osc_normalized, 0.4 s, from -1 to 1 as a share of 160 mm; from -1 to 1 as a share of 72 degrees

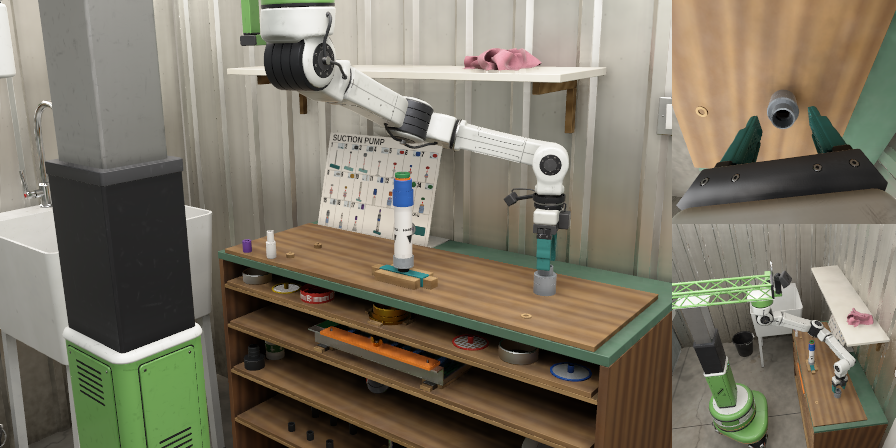R 783 -302 90, 0 0 -100, 95 30 0, 66. Base. Camera -676 -1023 607, 70 66 -26, 68 -74 -3

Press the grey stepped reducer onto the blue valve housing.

[-0.004, -0.004, -0.300, 0.000, 0.000, 0.000, -0.40, 0.000, 0.000, 0.000]
